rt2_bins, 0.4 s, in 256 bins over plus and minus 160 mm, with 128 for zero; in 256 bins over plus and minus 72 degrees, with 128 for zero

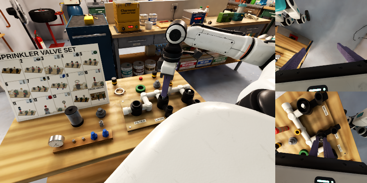R 298 -466 106, 0 0 -100, -34 94 0, 17. L 346 440 338, 0 0 -100, 0 100 0, 128. Base. Head -50 42. Camera 124 -64 487, 48 -57 -67, -77 -64 0

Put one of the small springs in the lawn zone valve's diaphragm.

0 128 129 118 128 128 128 186 128 128 128 128 128 128 0 128 128 128 128 128
